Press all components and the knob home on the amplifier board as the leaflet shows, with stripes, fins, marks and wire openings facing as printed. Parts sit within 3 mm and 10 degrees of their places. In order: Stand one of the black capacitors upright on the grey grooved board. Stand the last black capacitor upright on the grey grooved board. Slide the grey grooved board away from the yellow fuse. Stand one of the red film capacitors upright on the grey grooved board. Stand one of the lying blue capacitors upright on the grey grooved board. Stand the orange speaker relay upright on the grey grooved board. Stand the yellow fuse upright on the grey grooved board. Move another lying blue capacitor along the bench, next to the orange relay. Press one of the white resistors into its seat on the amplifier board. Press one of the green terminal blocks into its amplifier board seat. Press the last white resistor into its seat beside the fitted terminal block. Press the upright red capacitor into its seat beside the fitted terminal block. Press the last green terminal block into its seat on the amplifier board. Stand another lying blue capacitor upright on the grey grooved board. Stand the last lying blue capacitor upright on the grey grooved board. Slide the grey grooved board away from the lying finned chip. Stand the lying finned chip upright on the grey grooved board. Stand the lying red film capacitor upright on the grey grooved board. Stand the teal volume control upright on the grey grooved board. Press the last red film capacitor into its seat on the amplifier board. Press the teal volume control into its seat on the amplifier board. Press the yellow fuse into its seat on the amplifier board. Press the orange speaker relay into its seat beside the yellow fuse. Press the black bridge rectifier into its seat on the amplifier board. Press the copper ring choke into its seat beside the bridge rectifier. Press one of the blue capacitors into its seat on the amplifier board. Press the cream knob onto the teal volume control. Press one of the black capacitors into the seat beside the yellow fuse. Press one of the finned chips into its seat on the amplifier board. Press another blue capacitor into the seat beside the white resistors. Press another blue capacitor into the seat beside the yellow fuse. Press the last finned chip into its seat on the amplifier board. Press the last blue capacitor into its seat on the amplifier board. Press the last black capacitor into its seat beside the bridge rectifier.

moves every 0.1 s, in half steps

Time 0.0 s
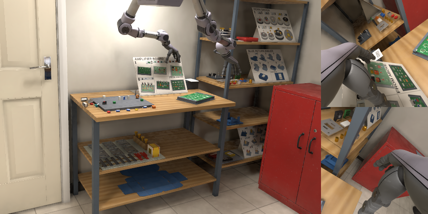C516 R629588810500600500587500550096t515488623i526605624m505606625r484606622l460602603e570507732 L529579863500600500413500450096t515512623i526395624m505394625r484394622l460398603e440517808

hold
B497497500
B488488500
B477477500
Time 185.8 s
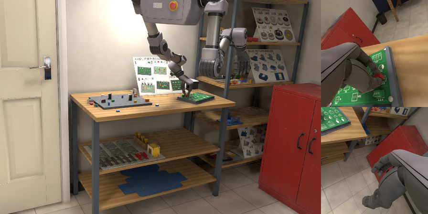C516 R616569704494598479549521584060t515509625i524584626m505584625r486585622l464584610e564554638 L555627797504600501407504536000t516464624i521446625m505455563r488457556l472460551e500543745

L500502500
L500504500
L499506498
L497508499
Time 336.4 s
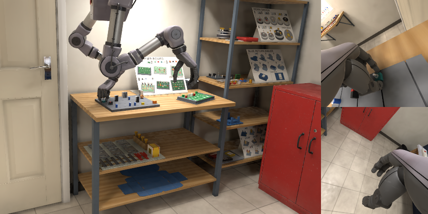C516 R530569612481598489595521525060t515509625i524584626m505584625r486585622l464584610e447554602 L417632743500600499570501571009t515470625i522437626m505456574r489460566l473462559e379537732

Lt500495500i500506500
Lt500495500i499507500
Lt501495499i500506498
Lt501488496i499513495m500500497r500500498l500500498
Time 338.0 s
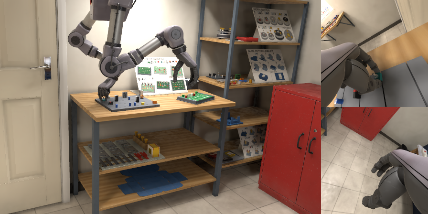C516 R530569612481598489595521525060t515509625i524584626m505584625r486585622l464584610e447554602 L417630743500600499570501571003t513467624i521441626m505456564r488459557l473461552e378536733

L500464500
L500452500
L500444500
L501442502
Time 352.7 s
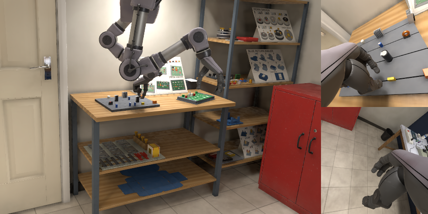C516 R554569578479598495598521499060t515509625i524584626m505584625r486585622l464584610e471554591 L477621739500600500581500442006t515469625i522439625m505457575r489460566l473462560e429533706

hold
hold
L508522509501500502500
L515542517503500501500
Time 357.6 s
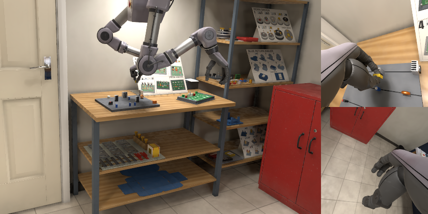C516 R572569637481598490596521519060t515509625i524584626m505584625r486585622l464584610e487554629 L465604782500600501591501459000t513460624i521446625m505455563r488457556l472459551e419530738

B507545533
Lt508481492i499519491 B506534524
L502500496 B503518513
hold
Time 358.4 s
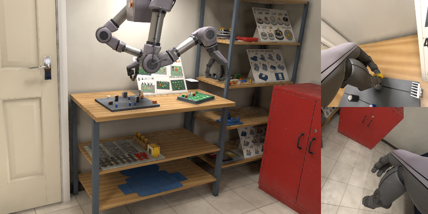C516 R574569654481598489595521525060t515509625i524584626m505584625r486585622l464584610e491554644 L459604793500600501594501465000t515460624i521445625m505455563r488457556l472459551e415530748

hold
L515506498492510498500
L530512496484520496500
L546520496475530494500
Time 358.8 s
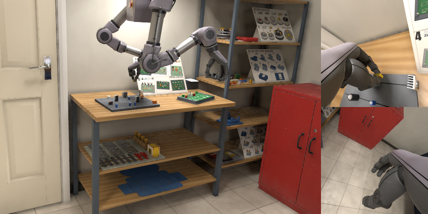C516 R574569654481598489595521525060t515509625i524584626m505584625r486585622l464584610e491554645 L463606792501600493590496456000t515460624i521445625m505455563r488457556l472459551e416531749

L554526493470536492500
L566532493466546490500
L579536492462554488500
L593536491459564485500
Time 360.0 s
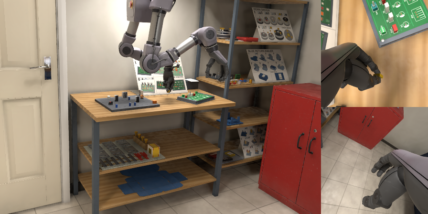C516 R574569654481598489595521525060t515509625i524584626m505584625r486585622l464584610e491554645 L521621791478579443464439430000t515460624i521445625m505455563r488457556l472459551e448551770

L622500530498582457500
L625496535504580456500
L627492541512576453500
L628486547517574450500
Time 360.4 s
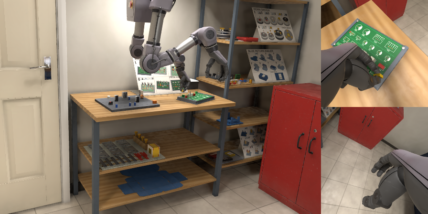C516 R574569654481598489595521525060t515509625i524584626m505584625r486585622l464584610e490554645 L550620800476589463412463470000t515460624i521445625m505455563r488457556l472459551e465553778

L620482549521566453500
L611480550525558455500
L597482545525548460500
L579484539523538465500
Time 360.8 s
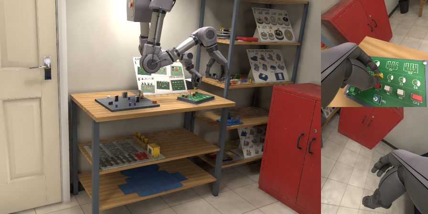C516 R574569654481598489595521525060t515509625i524584626m505584625r486585622l464584610e491554645 L573616811494599485400494505000t515460624i521445625m505455563r488457556l472459551e480552785

L565486536520530472500
L551496528517522478500
L538506521514514485500
L520514509507508491500
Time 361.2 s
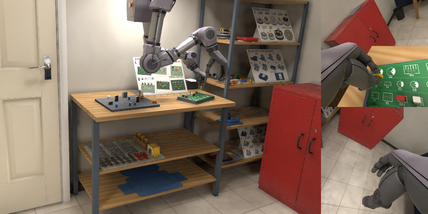C516 R574569654481598489595521525060t515509625i524584626m505584625r486585622l464584610e491554645 L583616817505600496402506519000t515460624i521445625m505455563r488457556l472459551e488550788

L507516503
L500510500
hold
hold
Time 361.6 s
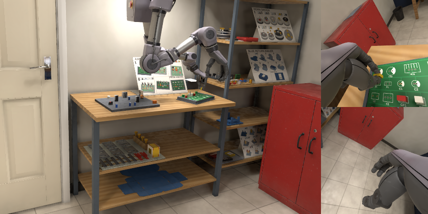C516 R574569654481598489595521525060t515509625i524584626m505584625r486585622l464584610e491554645 L584618818507600497402507521000t515460624i521445625m505455563r488457556l472459551e489550789

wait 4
L502500499
hold
hold
hold
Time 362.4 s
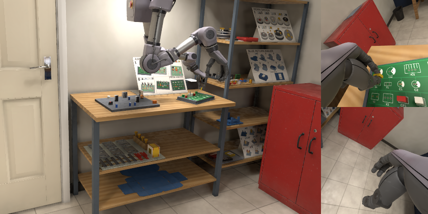C516 R574569654481598489595521525060t515509625i524584626m505584625r486585622l464584610e491554645 L584618818507600497402507521000t515460624i521445625m505455563r488457556l472459551e489550788

L500510500505504501500
L501522502510508501500
L501530502508506502500
L501532502
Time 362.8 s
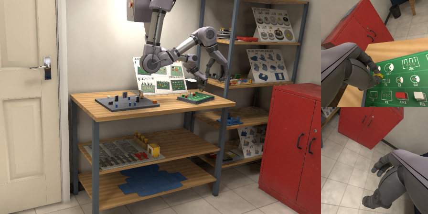C516 R574569654481598489595521525060t515509625i524584626m505584625r486585622l464584610e491554645 L584622818506600502403505525000t515460624i521445625m505455563r488457556l472459551e492550787

L500530500
L499526498
L499518498
L500510500
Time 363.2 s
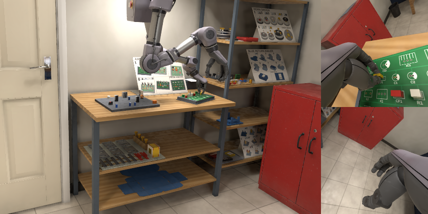C516 R574569654481598489595521525060t515509625i524584626m505584625r486585622l464584610e491554645 L584627818505600502403504525000t515460624i521445625m505455563r488457556l472459551e494549787

L501506502
hold
L500504500
L499506498
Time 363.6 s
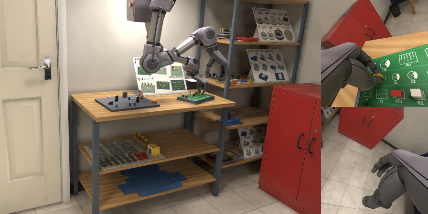C516 R574569654481598489595521525060t515509625i524584626m505584625r486585622l464584610e491554645 L584628818505600502403505525000t515460624i521445625m505455563r488457556l472459551e495549787

L497508499
L497508499
L496510498
hold
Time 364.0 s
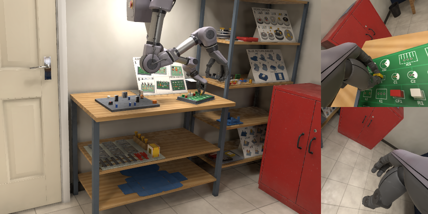C516 R574569654481598489595521525060t515509625i524584626m505584625r486585622l464584610e491554645 L584629818506600502403505525000t515460624i521445625m505455563r488457556l472459551e495549787

L495510499
hold
hold
L495512496t506478490i498522489
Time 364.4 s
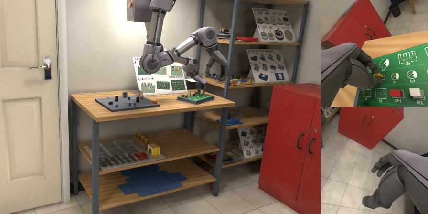C516 R574569654481598489595521525060t515509625i524584626m505584625r486585622l464584610e491554645 L584629818506600502403505525000t515460624i521445625m505455563r488457556l472459551e495549787

L493514497t506477490
L493516497
L492516498
L493516497
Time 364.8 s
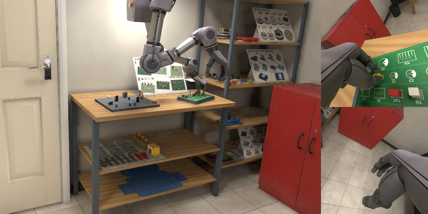C516 R574569654481598489595521525060t515509625i524584626m505584625r486585622l464584610e491554645 L584630818506600502403505525000t514459624i521445625m505455563r488457556l472459551e495549787

L491518496t503477490
hold
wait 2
L493516497
L497510499
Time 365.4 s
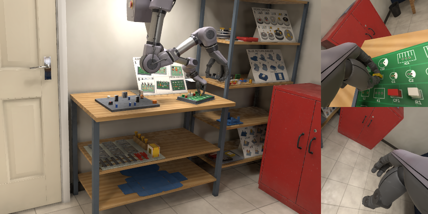C516 R574569654481598489595521525060t515509625i524584626m505584625r486585622l464584610e490554645 L583630818505600502403505524000t513459623i521445625m505455563r488457556l472459551e495549786

L500504500t504483493i499517492
L501502502t501494498i499506498
Lt501500500i500499500
Lt500501500
L498502501i500499500
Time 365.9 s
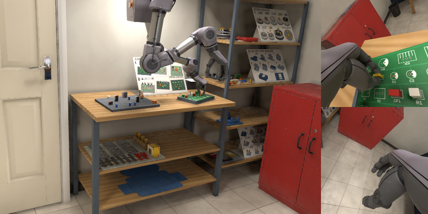C516 R574569654481598489595521525060t515509625i524584626m505584625r486585622l464584610e491554645 L584630818505600502403505525000t513461624i521443625m505455563r488457556l472459551e496549787

Lt500501500
Lt500503500i500497500
hold
Lt500504500
Li500500499
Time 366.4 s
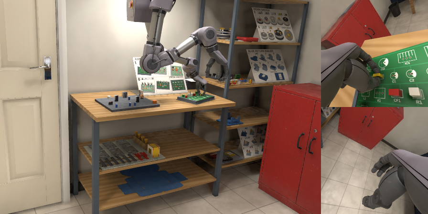C516 R574569654481598489595521525060t515509625i524584626m505584625r486585622l464584610e491554645 L584630818505600502403505525000t513462623i522440625m505455563r488457556l472459551e496549787

Li500501500
Lt500503500
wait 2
L500494500t500507501i500496500m500501504r500501503l500501503
L500484500t502511501i501492500m500501506r500501505l500501504
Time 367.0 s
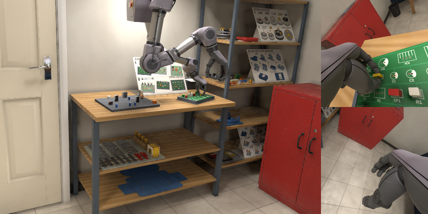C516 R574569654481598489595521525060t515509625i524584626m505584625r486585622l464584610e491554645 L584630818505600502403505525004t513467623i522441625m505455563r488458557l472460552e496549787

L500470500t502508501m500500506r500501505l500501504
L500462500t501503500i500496500m500500506r500501506l500501504
L500456500t500499500m500501505r500501505l500501504
L498456497m500501504r500501504l500501503
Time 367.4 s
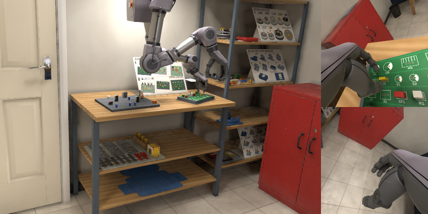C516 R574569654481598489595521525060t515509625i524584626m505584625r486585622l464584610e491554645 L583622818505600502403505525014t515474624i522434625m505456572r489459564l473461557e492550787

L485456486500504500500l500501502
L468462470501508502500m500500501
L444490449499514503500m500500501
L428520434500518504500
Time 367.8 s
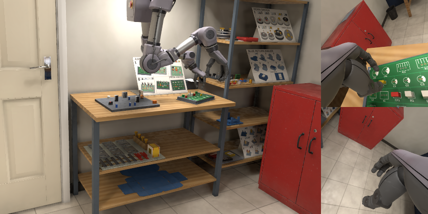C516 R574569654481598489595521525060t515509625i524584626m505584625r486585622l464584610e491554644 L577615812505600503405504530013t515473624i522434625m505457574r489460566l473462559e482552785

L407540418500522504500
L393542410499522505500
L382536407498524504500
L376528406498524504500
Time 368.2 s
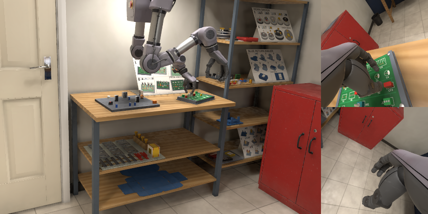C516 R574569654481598489595521525060t515509625i524584626m505584625r486585622l464584610e491554644 L559622796502600502409501543013t515473624i522434625m505457574r489460566l473462559e463554774

L376516409498522504500
L374506410498522504500
L368496411497522502500
L369486417498520501500
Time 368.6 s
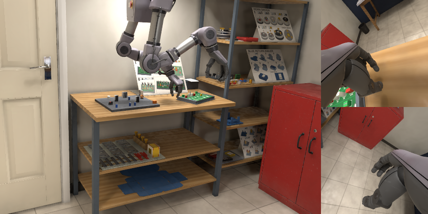C516 R574569654481598489595521525060t515509625i524584626m505584625r486585622l464584610e491554644 L530625774500600501419500558013t515473624i522434625m505457574r489460566l473462559e442549762

L378476424498518501500
L394472435498516501500
L415478451498512501500
L435488464498508501500
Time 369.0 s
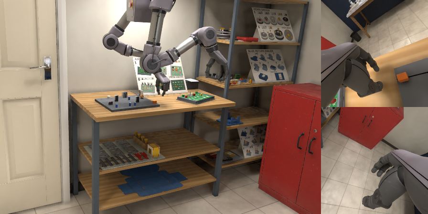C516 R574569654481598489595521525060t515509625i524584626m505584625r486585622l464584610e491554644 L507619760500600501426499567013t515473624i522434625m505457574r489460566l473462559e424538750

L463500480498506501500
L485510490
L497510499
hold
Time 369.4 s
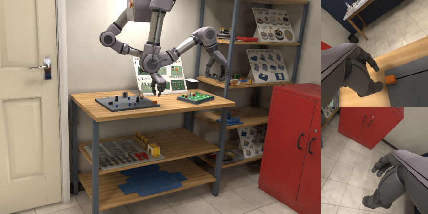C516 R574569654481598489595521525060t515509625i524584626m505584625r486585622l464584610e491554645 L502620757500600500428500569013t515473624i522434625m505457574r489460566l473462559e421535748

hold
hold
L491522493500498500500
L484540489499496498500
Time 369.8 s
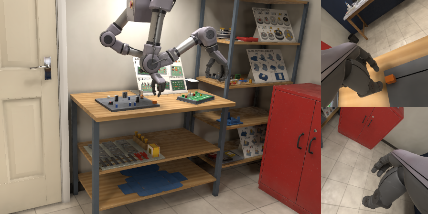C516 R574569654481598489595521525060t515509625i524584626m505584625r486585622l464584610e491554645 L502622757500600500427500569013t515473624i522434625m505457574r489460566l473462559e421535748

L485544486499496498500
L490534492500496500500
L496524498
L497518499
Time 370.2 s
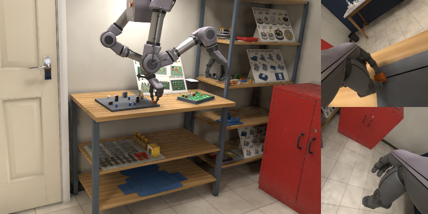C516 R574569654481598489595521525060t515509625i524584626m505584625r486585622l464584610e491554645 L499629755500600500426500567013t515473624i522434625m505457574r489460566l473462559e422536747

L500512500
hold
hold
Li500501500
Lt500496500i499504500
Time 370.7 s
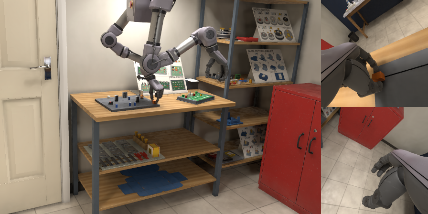C516 R574569654481598489595521525060t515509625i524584626m505584625r486585622l464584610e491554645 L499631755500600500426500567012t515473624i522434625m505457574r489460566l473462559e423537747

hold
Li499504500
Lt500497500i499504500
Lt500497500i499504500
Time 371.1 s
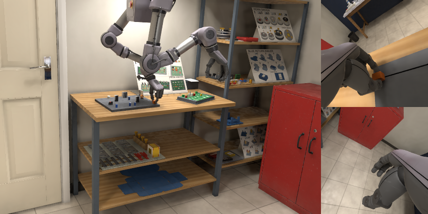C516 R574569654481598489595521525060t515509625i524584626m505584625r486585622l464584610e491554645 L499631755500600500426500567006t515468624i522439626m505457574r489460566l473462559e423537747

Lt500497500i499504500
Lt501498500i500503499
Lt501491497i499510496m500500498r500500498l500500499
Lt502484494i499516493m500500497r500500497l500500497
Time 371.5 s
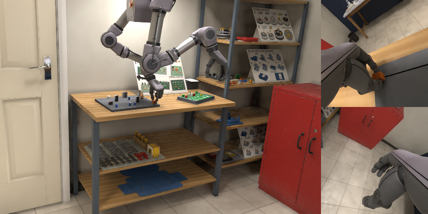C516 R574569654481598489595521525060t515509625i524584626m505584625r486585622l464584610e491554645 L499631755500600500426500567003t515467624i521442625m505457573r489460565l473462559e423537747

Lt502481493i498518492m500500497
Lm500500497r500500497l500500498
Lm500500497r500500497l500500498
Lm500500497l500500498
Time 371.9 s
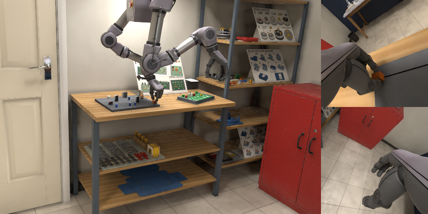C516 R574569654481598489595521525060t515509625i524584626m505584625r486585622l464584610e491554645 L499631755500600500426500567002t513466623i521442625m505457569r489460561l473462556e423537747

Lt505483494m500500497r500500497l500500498
hold
L500494500m500500497r500499497l500499498
L500486500
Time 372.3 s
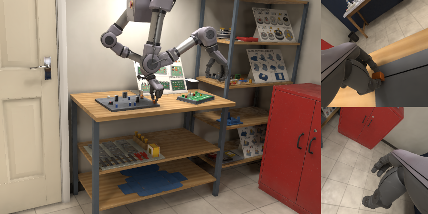C516 R574569654481598489595521525060t515509625i524584626m505584625r486585622l464584610e491554645 L499630755500600500426500567002t514466623i521442625m505456566r488459558l473462553e423536747

L498478501m500500497r500499498l500499498
L498472501
L500466500
L503462501m500499499r500498499l500499499
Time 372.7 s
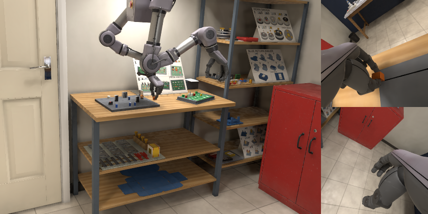C516 R574569654481598489595521525060t515509625i524584626m505584625r486585622l464584610e491554645 L499625755500600500426500567002t514466623i521442625m505457564r488459556l473461552e420534746

L509456504
L521454511
L545466525497498499500
L570480540497496499500
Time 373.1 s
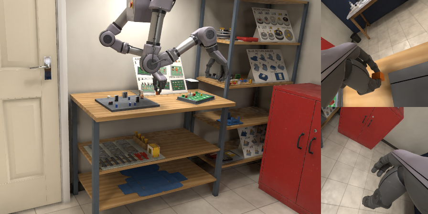C516 R574569654481598489595521525060t515509625i524584626m505584625r486585622l464584610e491554645 L506616758501600499425501566002t514466623i521442625m505456563r488457555l472460551e420535748

L596488559498494501500
L613492572499490503500
L620494584498488501500
L622494592500488500500
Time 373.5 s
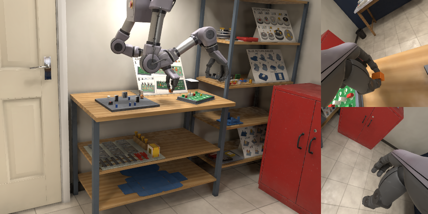C516 R574569654481598489595521525060t515509625i524584626m505584625r486585622l464584610e491554645 L526615772499600498421501561002t514466623i521442625m505456563r488457555l472460551e435546764

L622494600503486501500
L619494599503484501500
L618494604502482499500
L612494606501482497500
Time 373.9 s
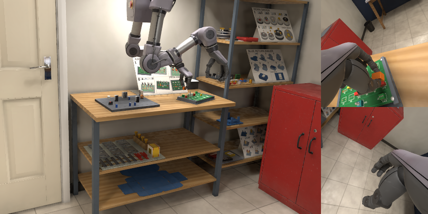C516 R574569654481598489595521525060t515509625i524584626m505584625r486585622l464584610e490554645 L553613796499600498414500551002t514466623i521442625m505456563r488457555l472460551e457551781

L606494604501480497500
L601494603501478497500t506482494
L584496590501482497500
L568500576501484497500
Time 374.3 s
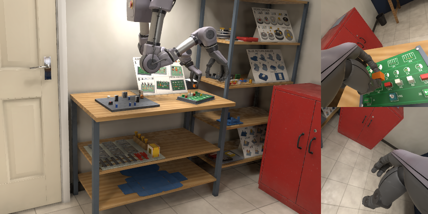C516 R574569654481598489595521525060t515509625i524584626m505584625r486585622l464584610e490554645 L572612817501600497408502539003t515466624i521442625m505456563r488457555l472460551e478549793

L545510552501488497500
L527520530502492499500
L509526511
L504522502
